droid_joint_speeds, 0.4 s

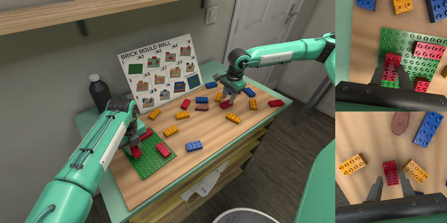R joints 103 67 -103 116 -86 86 -22, 503 -344 58, 0 1 -100, 94 -33 -1, 38. L joints 99 32 -102 90 97 -83 46, 640 146 50, 0 0 -100, -19 -98 0, 30. Torso joints 554. Camera 287 315 600, 50 -52 -70, -74 -67 -4

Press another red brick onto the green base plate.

[-0.03, 0.00, -0.01, 0.00, -0.02, -0.03, 0.00, 0.65, -0.03, 0.01, -0.02, 0.01, -0.05, 0.04, 0.04, 0.82, 0.000]
